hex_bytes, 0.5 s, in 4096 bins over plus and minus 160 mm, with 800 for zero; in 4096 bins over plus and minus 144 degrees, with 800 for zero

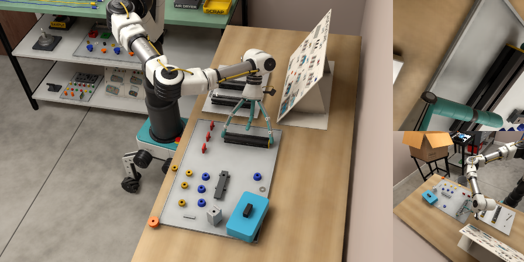R 73 1372 1265, -14 85 -50, -23 -52 -82, 162, tips 0 54 154, 93 50 195, -90 51 197. Base. Camera 1375, -7 72 69, 100 9 0

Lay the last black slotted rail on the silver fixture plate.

8049376108008008002A1800800800800800800800800800800800800
